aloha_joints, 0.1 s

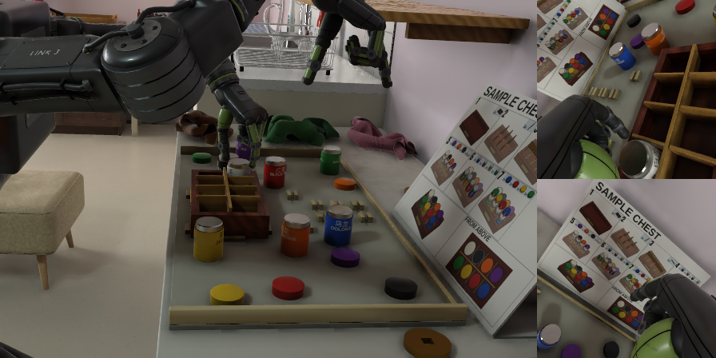R joints 97 33 -61 84 -116 98 -138, 580 -181 1072, 0 0 -100, 100 0 0, 72, tips 15 -12 123, 15 105 124, 6 43 75, -10 40 66, -21 39 60. L joints 86 46 -85 118 70 -60 33, 450 74 871, 0 -1 -100, -72 70 -1, 33, tips 15 -14 124, 15 -79 126, 6 -44 64, -10 -42 57, -22 -42 51. Torso joints 304. Base. Camera 347 -1031 1208, 14 94 -32, 99 -12 6
[1.509, 0.800, -1.484, 2.062, 1.226, -1.052, 0.571, 0.34, 0.015, -0.014, 0.124, 0.015, -0.079, 0.126, 0.006, -0.044, 0.064, -0.010, -0.042, 0.057, -0.022, -0.042, 0.051, 1.695, 0.583, -1.061, 1.468, -2.023, 1.712, -2.401, 0.75, 0.015, -0.012, 0.123, 0.015, 0.105, 0.124, 0.006, 0.043, 0.075, -0.010, 0.040, 0.066, -0.021, 0.039, 0.060, 0.304, 0.000, 0.000, 0.000]

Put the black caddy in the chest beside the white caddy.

[1.551, 0.868, -1.451, 2.102, 1.269, -1.106, 0.596, 0.36, 0.015, -0.012, 0.124, 0.015, -0.082, 0.126, 0.006, -0.044, 0.070, -0.010, -0.041, 0.062, -0.021, -0.039, 0.057, 1.695, 0.583, -1.060, 1.469, -2.023, 1.713, -2.400, 0.75, 0.015, -0.012, 0.123, 0.015, 0.106, 0.124, 0.006, 0.044, 0.075, -0.010, 0.040, 0.066, -0.021, 0.039, 0.060, 0.304, 0.000, 0.000, 0.000]
